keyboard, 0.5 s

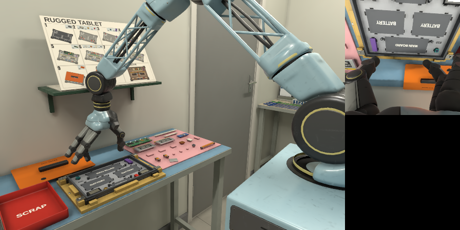R -272 373 859, -6 100 6, -74 0 -67, 116, tips 0 -73 176, 30 125 157, 0 66 178, -30 125 157. Base. Camera 461, 0 25 97, 100 0 0

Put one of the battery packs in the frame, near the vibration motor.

> d62 w94 i5 j4 x26 thumb 0 12 0 middle 0 -9 0
